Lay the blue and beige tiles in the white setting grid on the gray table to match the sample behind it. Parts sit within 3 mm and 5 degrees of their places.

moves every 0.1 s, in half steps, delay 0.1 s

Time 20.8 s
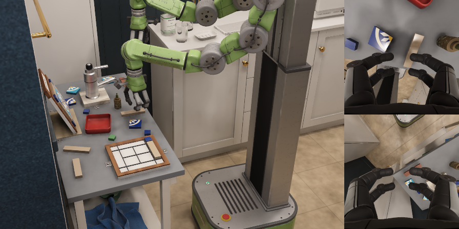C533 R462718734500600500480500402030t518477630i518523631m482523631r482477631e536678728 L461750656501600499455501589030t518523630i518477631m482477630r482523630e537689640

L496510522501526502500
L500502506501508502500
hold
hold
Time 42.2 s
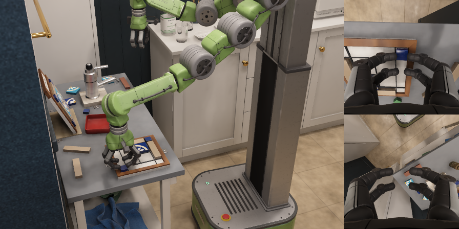C533 R462718733500600500480500402030t518477630i518523631m482523631r482477631e536678728 L454757568500600500406500465018t518517631i518483632m482487630r482513630e520674602

Lr500499499
Li500507497m500502500r500498500
Lt500499500i500504499m500501500r500499500
L502502501t500501500i500501500m500499500r500501500
Li500499500m500498500r500502500
Lt500502500i500498500m500497500r500503500
Lt500503500i500497500m500496500r500504500
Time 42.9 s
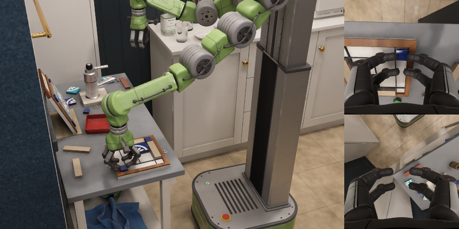C533 R462718733500600500480500402030t518477630i518523631m482523631r482477631e536678728 L454757568500600500406500465019t518517630i518483631m482488630r482512630e520673602

Lt500504500i500496500m500496500r500504500
Lt500505500i500493500m500491501r500508501
Li500495500r500507501
Li500498500
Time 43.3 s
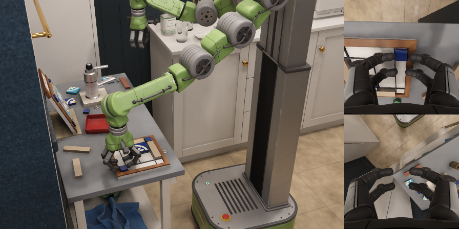C533 R462718733500600500480500402030t518477630i518523631m482523631r482477631e536678728 L454757568500600500406500466027t518521630i518478631m482483630r482517630e520673601

L506494502i500501499r500503500
hold
Lm500499500r500501500
Lt500499500
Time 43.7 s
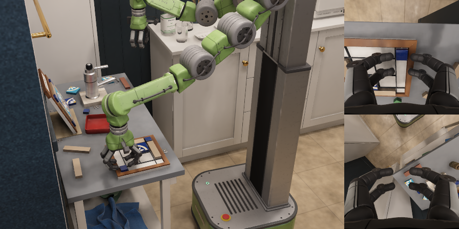C533 R462718733500600500480500402030t518477630i518523631m482523631r482477631e536678728 L454757568500600500406500465031t518524630i518477631m482478631r482522630e521674602

hold
R500498506500504500500 L503496503
R495498530500520500500 L503484503
R487498559500538500500 L503468503
R479498588500558500500 L505446510
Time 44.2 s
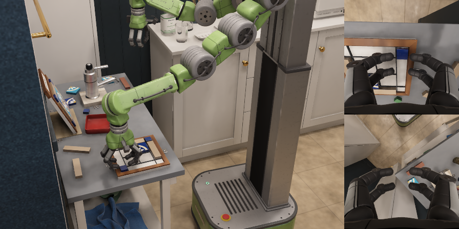C533 R461718737500600500470500405030t518477630i518523631m482523631r482478631e535678729 L454755568500600500406500466030t518523630i518477630m482477631r482523630e521675602

R475496607499570502500 L511432526
R472494617499576502500 L520424554498502499500
R473496615500574500500 L530422582
R479498594500560500500 L537436602501504498500
